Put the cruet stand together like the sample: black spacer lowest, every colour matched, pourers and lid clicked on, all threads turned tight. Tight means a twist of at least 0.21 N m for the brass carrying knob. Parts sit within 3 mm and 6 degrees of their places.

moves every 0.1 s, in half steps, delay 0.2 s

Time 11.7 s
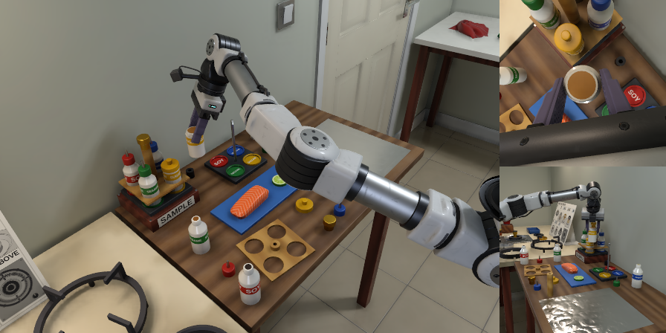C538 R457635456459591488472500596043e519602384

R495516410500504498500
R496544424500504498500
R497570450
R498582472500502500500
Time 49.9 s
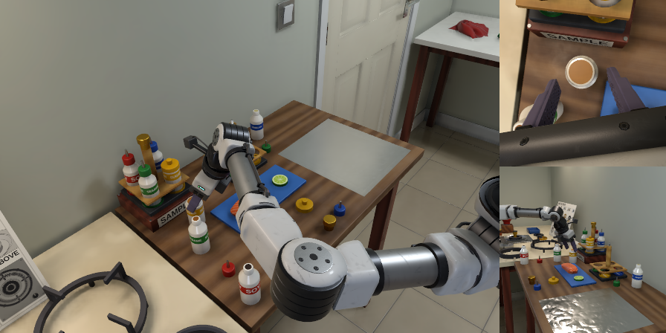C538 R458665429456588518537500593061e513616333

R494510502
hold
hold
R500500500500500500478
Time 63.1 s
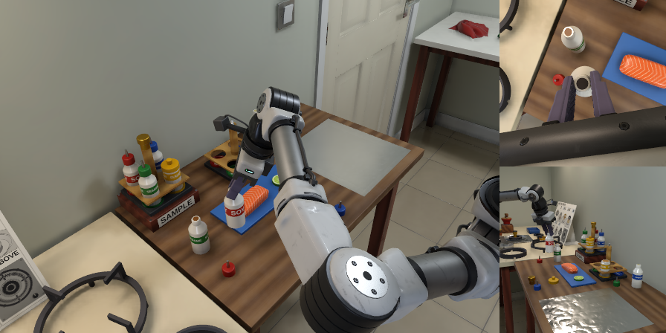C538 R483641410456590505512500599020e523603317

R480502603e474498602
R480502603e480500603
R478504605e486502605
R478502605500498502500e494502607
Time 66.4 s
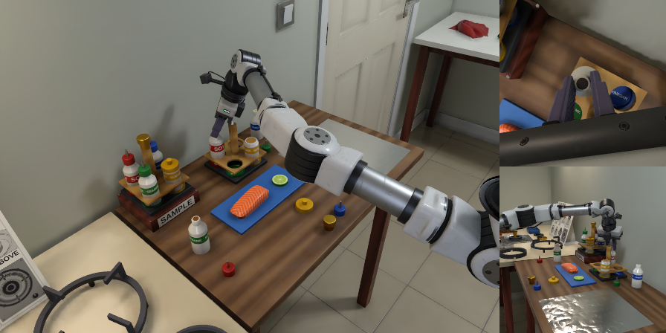C538 R466654488456590504508500600020e524613402

R500510500
R500508498
R500506498500500500511
hold
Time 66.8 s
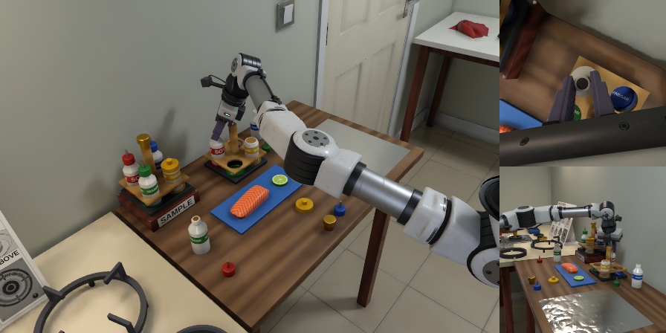C538 R467657488457590504508500600020e523615402

hold
hold
hold
hold
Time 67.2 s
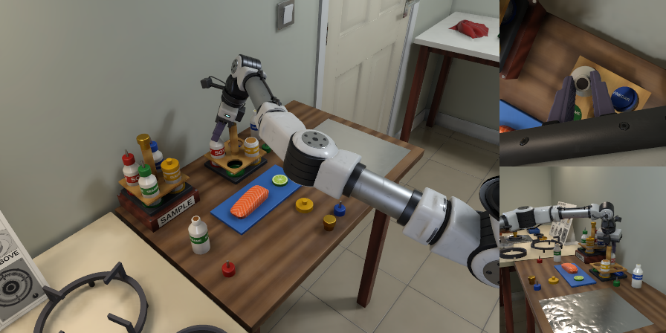C538 R466657488456590504508500600027e523615401

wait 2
R506488500
R512474499
R520452499e506470498
R524438497e508462496
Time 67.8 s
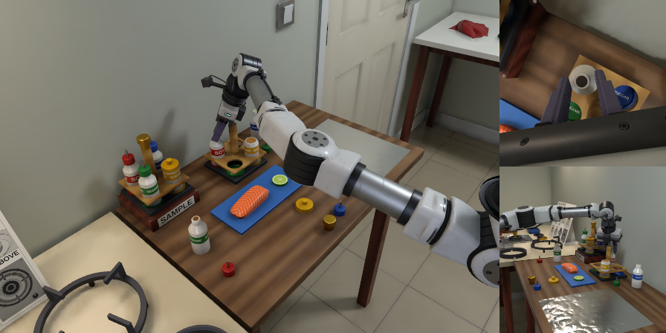C538 R467656488456590504508500600031e523615401

R524434493e506466494
R523442485e501468484
R536450468e490466459
R553452447500500498500e480460433
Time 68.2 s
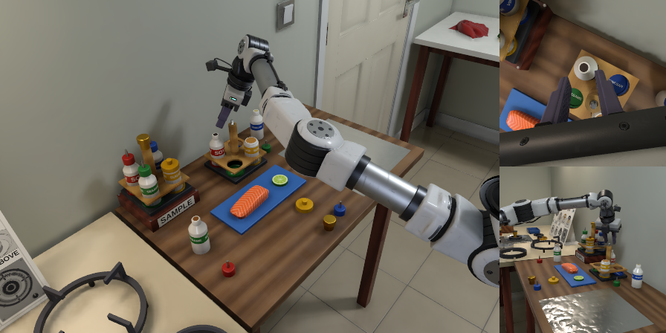C538 R472643486456590504508500600031e524608400

R564454432e479460419
R568456430e485462417
R566462434
R560468438
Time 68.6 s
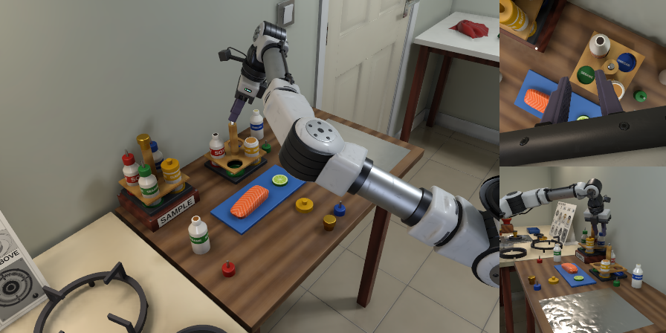C538 R484633475456590504509500600031e521600387

R545476455
R528486472
R513494487
hold
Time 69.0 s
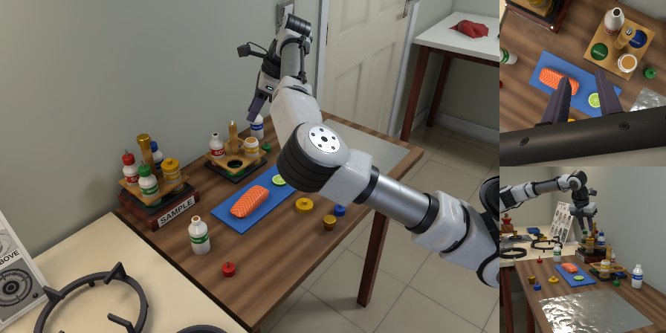C538 R495626464456590504509500600031e519594374

hold
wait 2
B501497500
B502492500
B502487500
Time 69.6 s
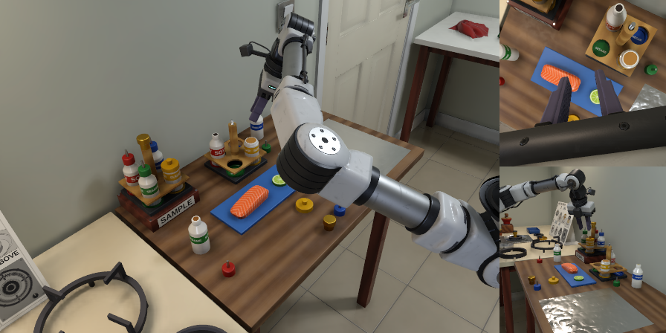C538 R496626462457590503509500600031e519594373

B503483500
B504480500
B506477500
B506473500
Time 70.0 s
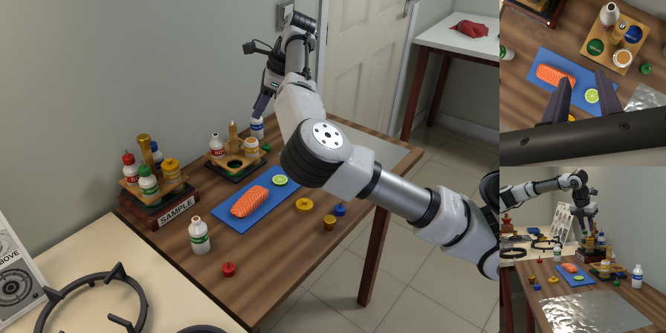C538 R498626467457590503509500600031e521594377

B507469500
B507466500
B508464499
B509462499
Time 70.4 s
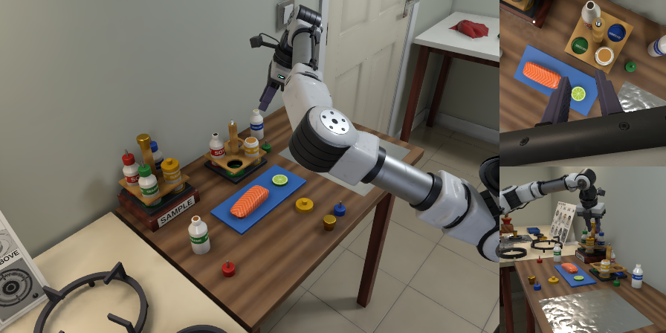C538 R503626477457590503509500600031e526594388

B509460500
B509458500
B510457500
B510456500
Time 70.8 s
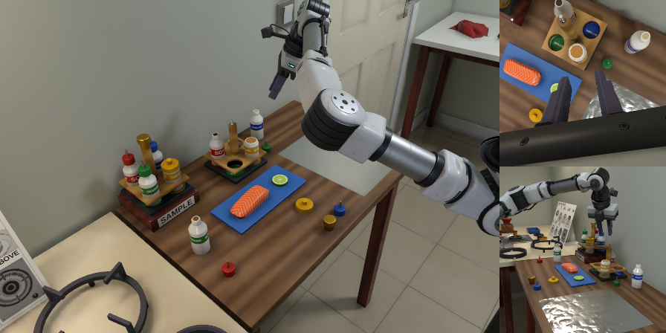C538 R510626493457590504509500600031e533594403

B510455500
B510455500
B510455500
B510456500
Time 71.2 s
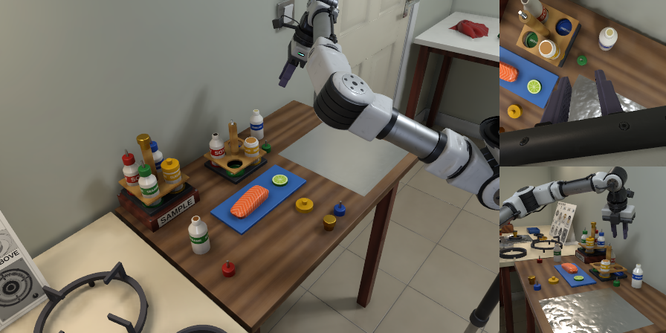C538 R518626510457590503509500600031e541594421

B509457500
B509458499
B509460499
B509463500
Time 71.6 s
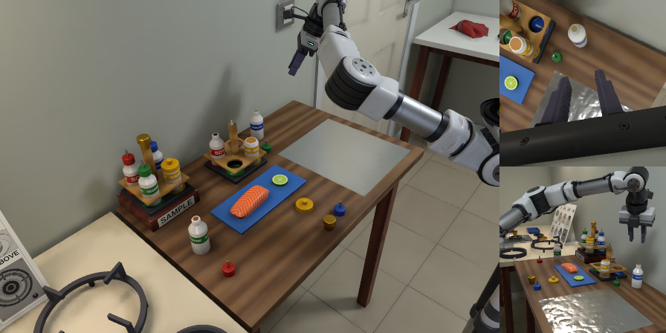C538 R526626528457590503509500600031e549594438

B508465500
B507468500
B506471500
B506474500
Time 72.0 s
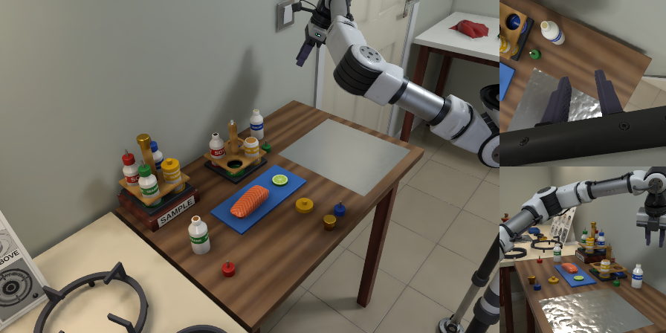C538 R533626542457590503509500600031e556594454

B505478500
B504482500
B503485500
B502489500
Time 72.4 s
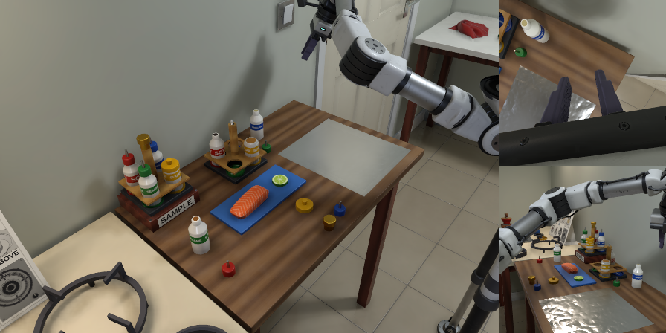C538 R538626553457590504509500600031e561594464

B501494500
hold
hold
hold
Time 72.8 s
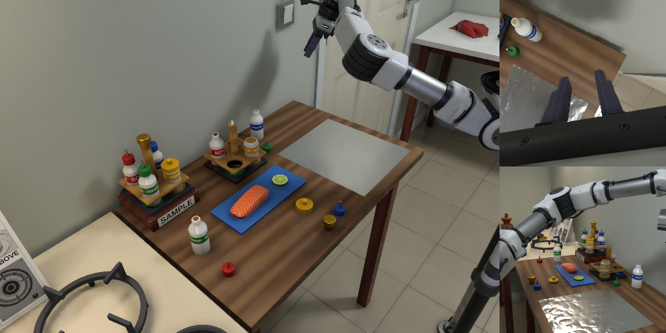C538 R541626559457590503509500600031e563594469

hold
R498500500500500500508
R492504492500502500500
R483512483500506500500
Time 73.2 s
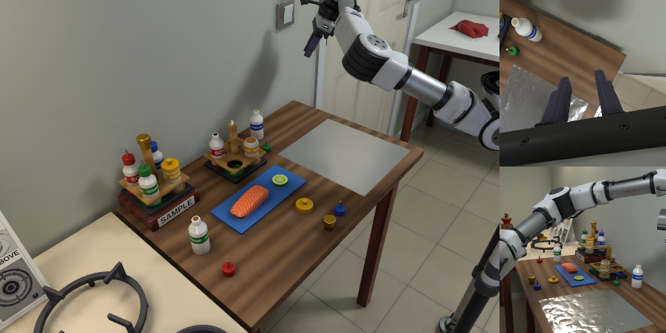C538 R540626558457590504509500600031e563594469

R466522468500510500500
R451530455500514502500
R441538443500516502500e482526425
R434540438500518502500e485528419
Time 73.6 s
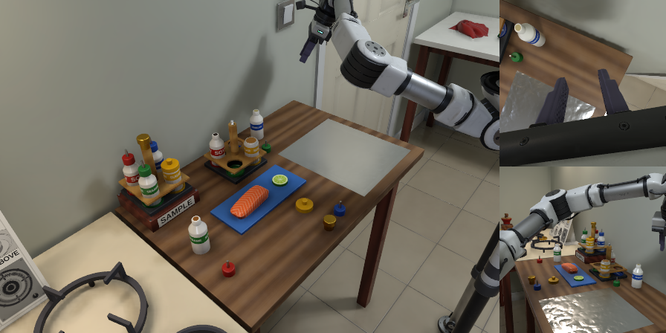C538 R535629554457590506514500599039e562596464

R432542436502520502500e487534419
R432542436502520502500e489542420
R432542436500520502500e494540426
R432542438500520502500e498538432
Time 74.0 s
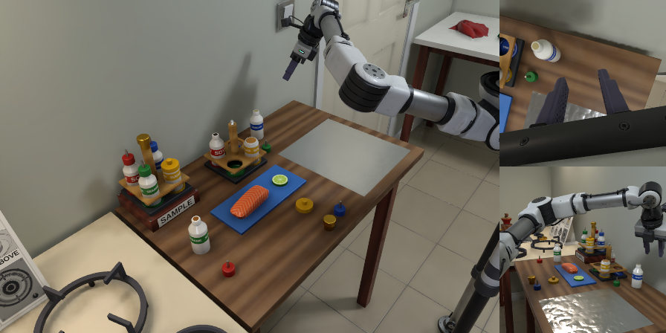C538 R521638540456589513528500596039e558602448

R438540442500518500500e501536442
R447534447500516500500e503534450
R462524462500512502500
R475516477500508502500
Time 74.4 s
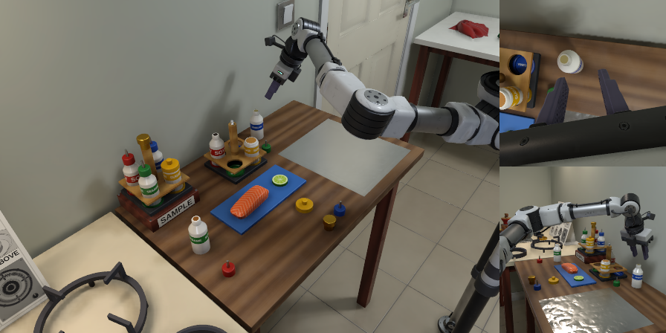C538 R508646528458589519541500591039e558611433

R489506491
R498502496
R500500500
hold
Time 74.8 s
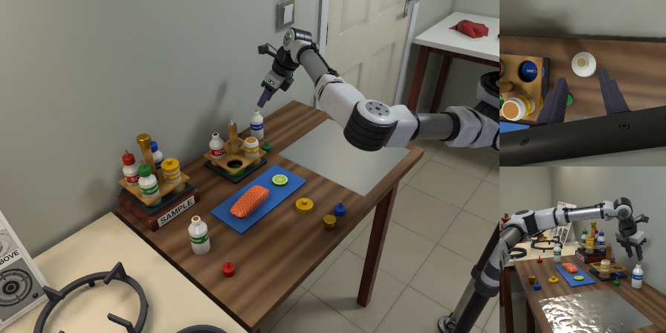C538 R503649523458588521545500589039e558615428

hold
R496506502
R490514505
R484526509
R479536511
R479540511
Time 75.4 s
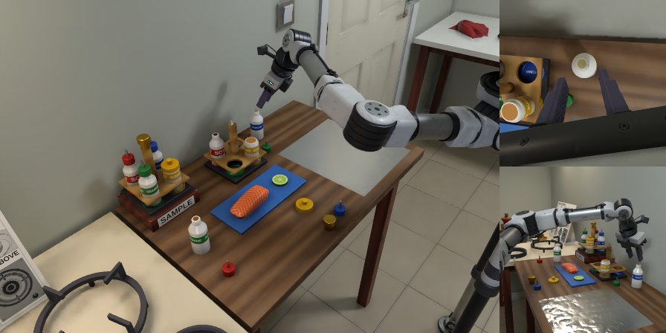C538 R502650524458588521545500589039e558616428

R481538509
R486530507e496510508
R490520505
R496510502
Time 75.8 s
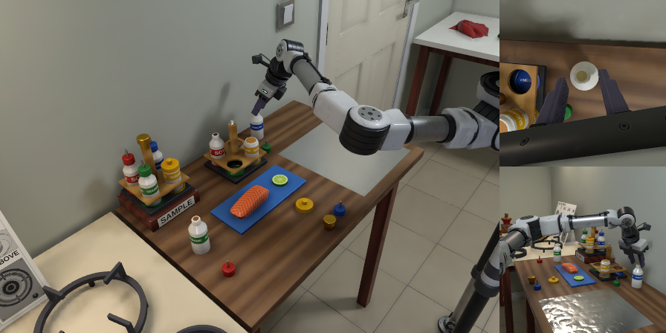C538 R498658526458588521545500589039e556620431

hold
hold
R500500500500500500475
hold
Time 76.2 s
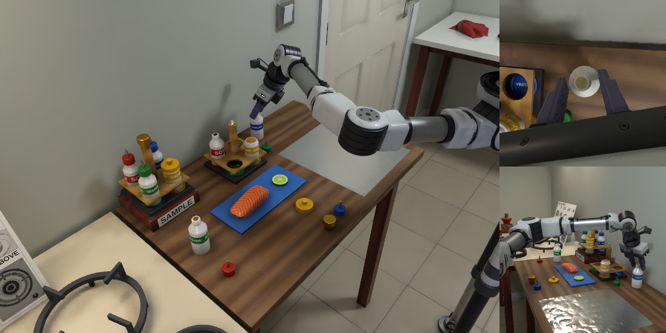C538 R496661526458588521545500589039e556621432

hold
hold
hold
hold
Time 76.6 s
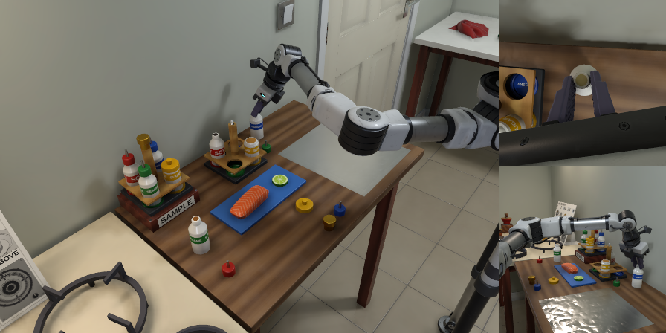C538 R496661526458588521545500589021e556621432

hold
R500502500500500500490
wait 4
R498490500
R498476500500498500500
R500448502500496500500
R500428498500492500500
R493422490500482500500e507454512
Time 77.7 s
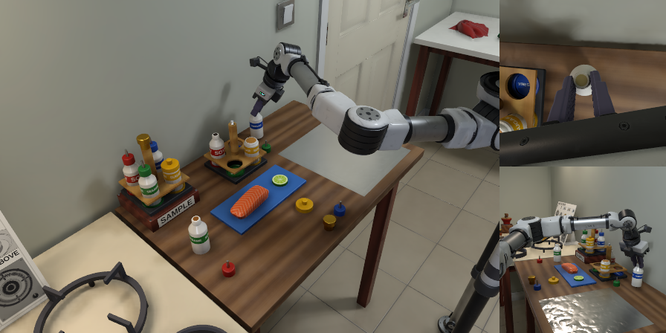C538 R496659526458588521545500589020e556620432

R487434481500474502500e507454514
R480454471500470502500e506466508
R476476463500466500500e506480502
R471490456500464500500e504486500
